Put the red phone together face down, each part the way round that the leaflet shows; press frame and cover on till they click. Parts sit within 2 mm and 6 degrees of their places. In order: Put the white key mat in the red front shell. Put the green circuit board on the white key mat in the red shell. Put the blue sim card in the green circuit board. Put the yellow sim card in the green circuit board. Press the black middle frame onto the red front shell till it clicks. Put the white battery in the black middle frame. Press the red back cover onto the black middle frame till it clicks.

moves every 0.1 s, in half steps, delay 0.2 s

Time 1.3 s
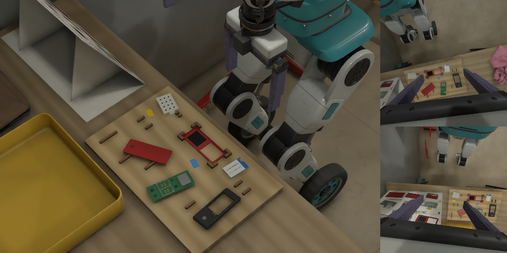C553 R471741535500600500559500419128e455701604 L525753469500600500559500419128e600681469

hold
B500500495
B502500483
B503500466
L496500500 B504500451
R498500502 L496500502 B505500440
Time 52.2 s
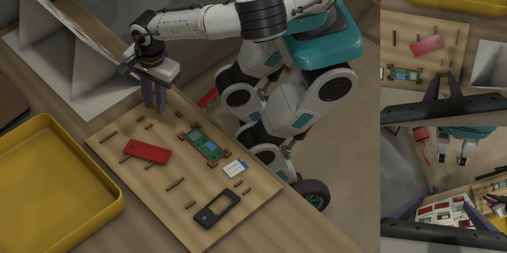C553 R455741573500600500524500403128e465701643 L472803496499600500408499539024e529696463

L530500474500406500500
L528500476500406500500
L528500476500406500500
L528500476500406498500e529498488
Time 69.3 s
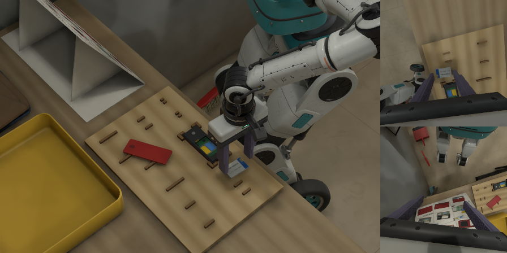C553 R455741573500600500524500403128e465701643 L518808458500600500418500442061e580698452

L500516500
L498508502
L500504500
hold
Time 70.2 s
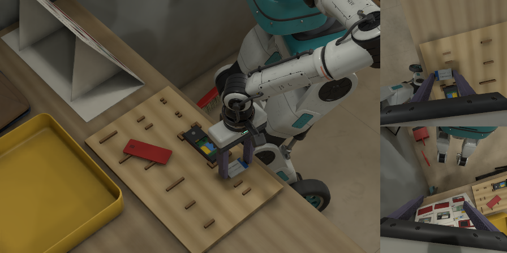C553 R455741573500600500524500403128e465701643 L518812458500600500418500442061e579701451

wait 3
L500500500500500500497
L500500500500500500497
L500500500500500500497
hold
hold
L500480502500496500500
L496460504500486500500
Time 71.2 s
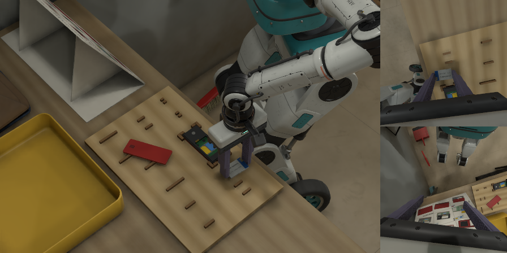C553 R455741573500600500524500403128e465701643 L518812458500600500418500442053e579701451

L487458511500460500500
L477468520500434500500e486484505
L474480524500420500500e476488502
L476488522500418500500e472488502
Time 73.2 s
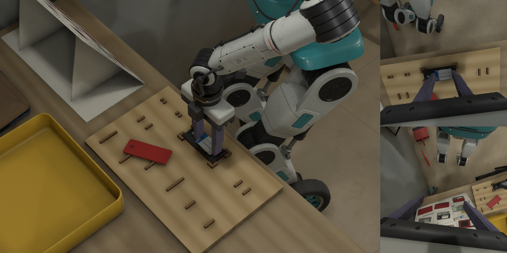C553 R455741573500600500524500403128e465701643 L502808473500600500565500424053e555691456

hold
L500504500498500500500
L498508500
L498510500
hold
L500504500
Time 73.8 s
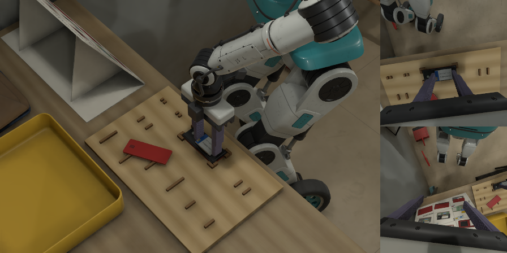C553 R455741573500600500524500403128e465701643 L502809473500600499564499424053e554691456

hold
hold
L500500500500500500504
hold
hold
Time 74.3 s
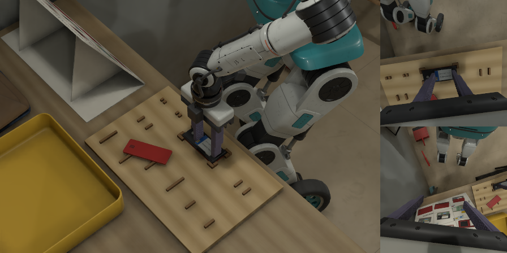C553 R455741573500600500524500403128e465701643 L502810473500600499565500424053e554691456

hold
hold
hold
L498480500
L488462499498506500503
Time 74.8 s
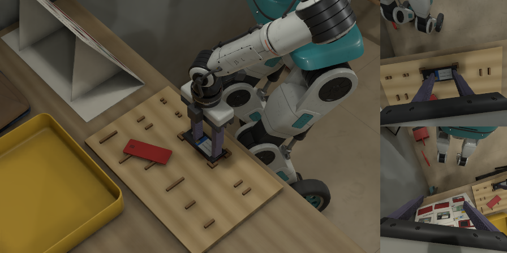C553 R455741573500600500524500403128e465701643 L502810473500600499565499424057e554691456

L462462499496526500500
L436472499494548500500
L428486499492564499500
L432494499490572499495
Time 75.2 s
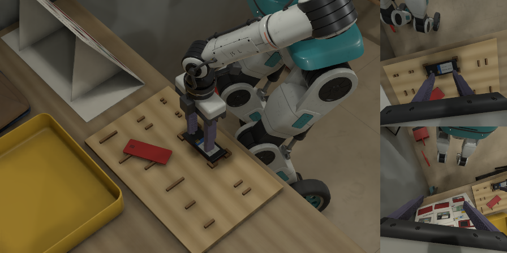C553 R455741573500600500524500403128e465701643 L494803473499600496549497413060e551689457

L434498499490574499500
L434500497490574499500e454522505
L430504497490568499505e452526506
L430508497490558499500
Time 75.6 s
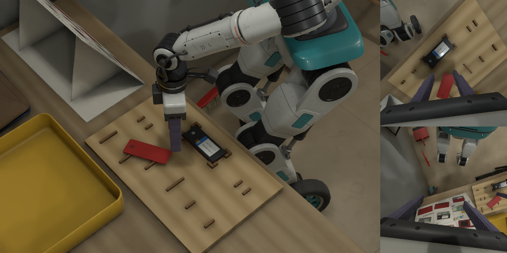C553 R455741573500600500524500403128e465701643 L479802472497599490495490401060e539692460

L442514496492538499500
L460520495496518500500
L480518497
L494510498500502502500
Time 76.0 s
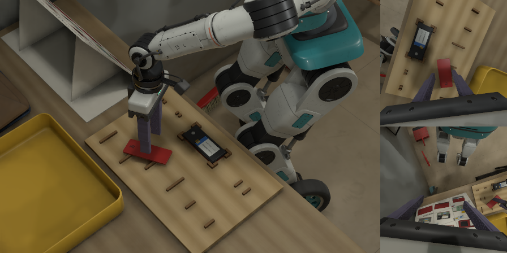C553 R454741573500600500524500403128e465701643 L466805472496599486465485407055e529696463

L500504498
hold
hold
hold
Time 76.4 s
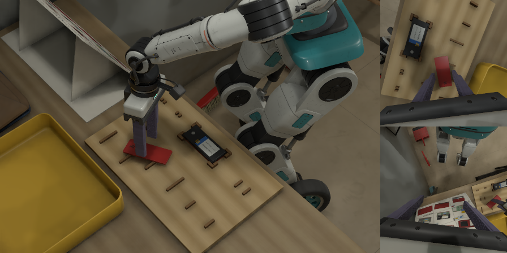C553 R455741573500600500524500403128e465701643 L466807471495599486464485408055e528697463

hold
L500506500
L502514498500498502500
L502520496
L502522496
L500516498
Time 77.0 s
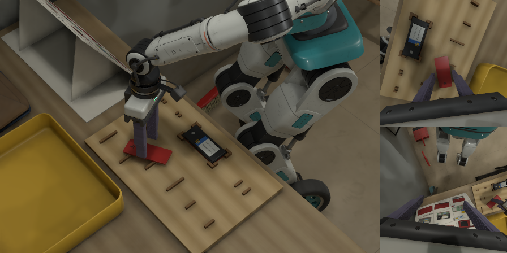C553 R454741573500600500524500403128e465701643 L466808471494599486465484407055e528698462

L498510500
hold
hold
hold
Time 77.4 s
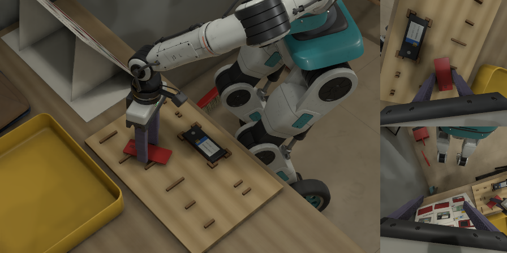C553 R455741573500600500524500403128e465701643 L466812471494599486465484407055e527699462

L500500500500500500488
hold
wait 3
L500500500500500500494
hold
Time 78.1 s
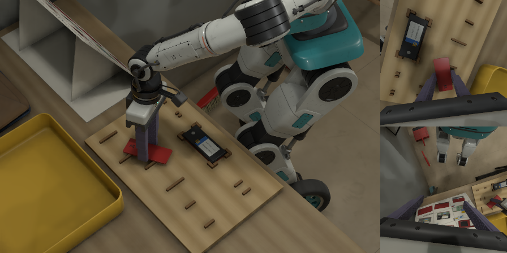C553 R455741573500600500524500403128e465701643 L466811471494599486465484408046e527699463

hold
L504480502
L512462503500504500500
L543458509504516496500
L573466511507530491500
L589482512511542489500
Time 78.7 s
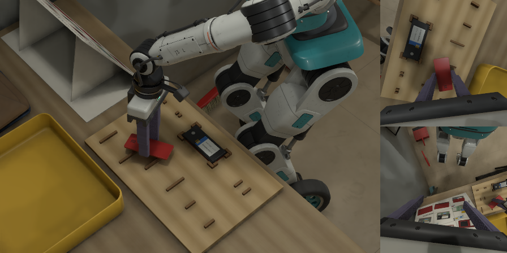C553 R454741573500600500524500403128e465701643 L470805472494599487460486409046e533696461

L593496513513548489500
L591504511511544489500
L585510510509538491500
L565520509508524493500
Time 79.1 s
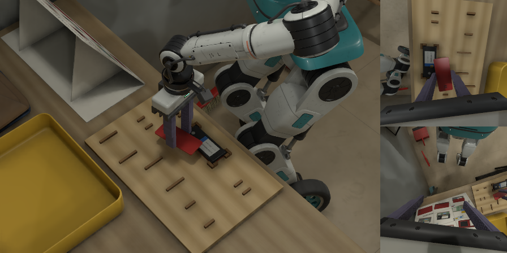C553 R455741573500600500524500403128e465701643 L490803474498600497432496427046e552699452

L538528505504510496500
L518524503
L506514502
hold
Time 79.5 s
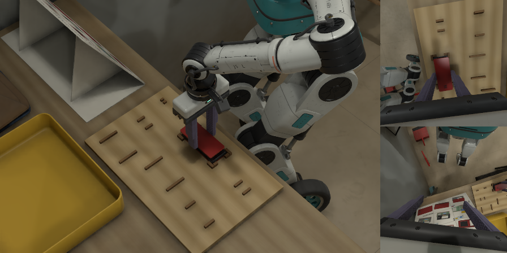C553 R454741573500600500524500403128e465701643 L499808476501600500424501435046e559704449

hold
hold
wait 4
L502506498496502504500
L502512498493502509500
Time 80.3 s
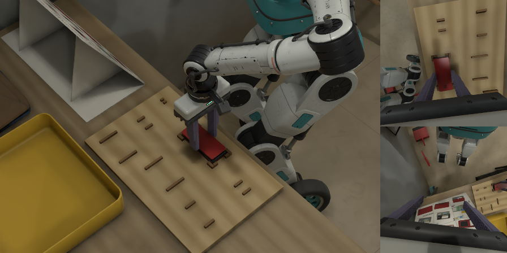C553 R455741573500600500524500403128e465701643 L499808476501600500424501435046e559704449

L502514500
L500512500
L500510500
L500512500
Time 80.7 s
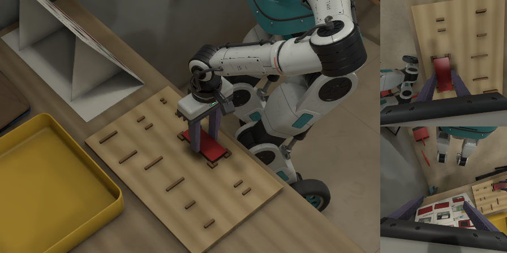C553 R455741573500600500524500403128e465701643 L500810475497600497424496435046e560705449

L500512500
hold
hold
L500508500500500500514
L500504500500500500505
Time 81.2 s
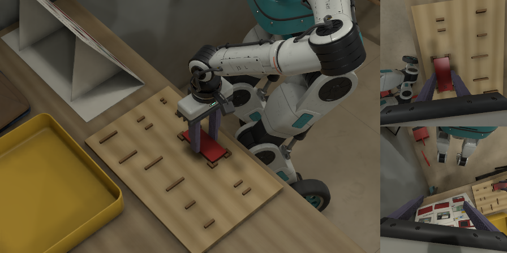C553 R455741573500600500524500403128e465701643 L500811475497600496424495435046e559705449

L500502500
L500500500
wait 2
L500498500
hold
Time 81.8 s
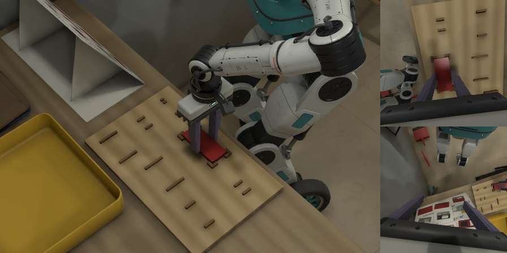C553 R455741573500600500524500403128e465701643 L500811475497600496424496435046e560705449

L500498500
hold
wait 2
L500500500500500500491
hold
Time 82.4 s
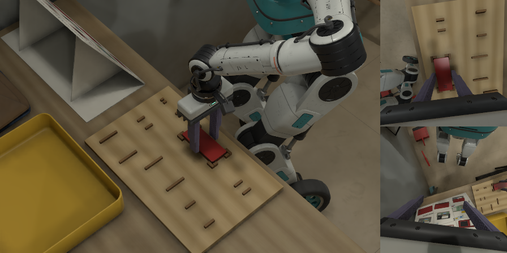C553 R455741573500600500524500403128e465701643 L500810475497600496424496435051e560705449

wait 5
L498500500500500500494
hold
hold
L500504500
L500508500
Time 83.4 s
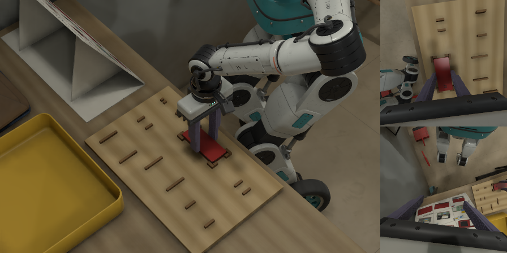C553 R455741573500600500524500403128e465701643 L500810475497600497424496435046e560705449

L500510500
L500514500
hold
hold
hold
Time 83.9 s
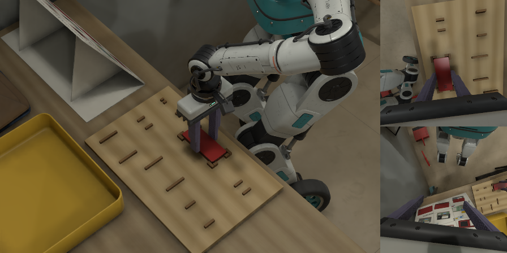C553 R455741573500600500524500403128e465701643 L500810475497600496424495435046e559704449

L500504500
L500498500
L500496500
hold
L500496502
hold
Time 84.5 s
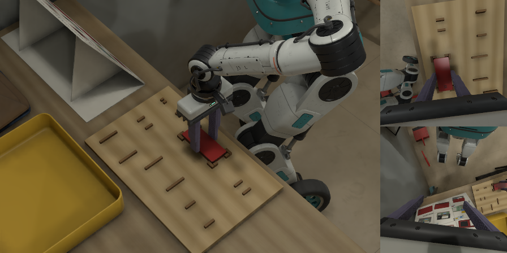C553 R454741573500600500524500403128e465701643 L500810475497600497424496435046e560705449

hold
hold
L498500500
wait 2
L500502500
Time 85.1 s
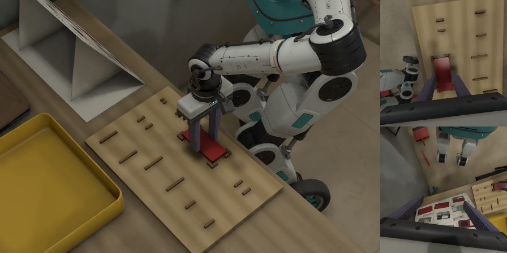C553 R455741573500600500524500403128e465701643 L500810475497600496424496435046e560704449

L500506500500500500515
L500506500500500500507
hold
hold
hold
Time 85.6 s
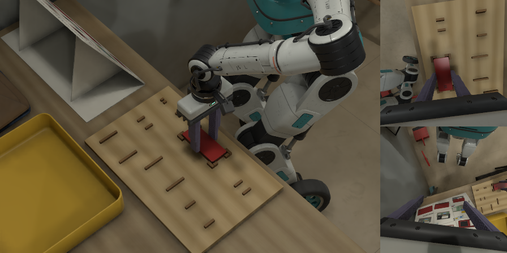C553 R455741573500600500524500403128e465701643 L500810475497600496424495435052e559704449

hold
hold
hold
L500488500500500500517
L500472500
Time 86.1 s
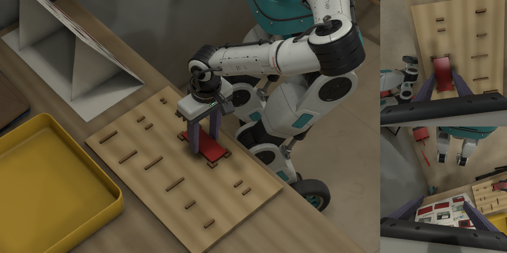C553 R455741573500600500524500403128e465701643 L500811475497600496424496435053e559705449

L504450498
L509436491
L515432483
L518436477
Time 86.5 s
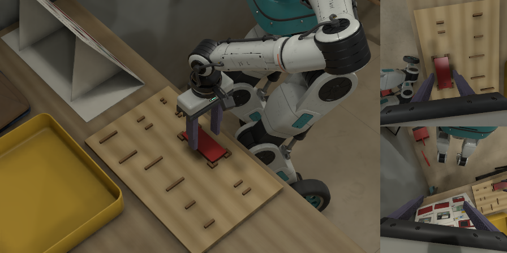C553 R454741573500600500524500403128e465701643 L500802475497600496424495435070e566704449

L520446476
L518458479
L513474485
L507488491
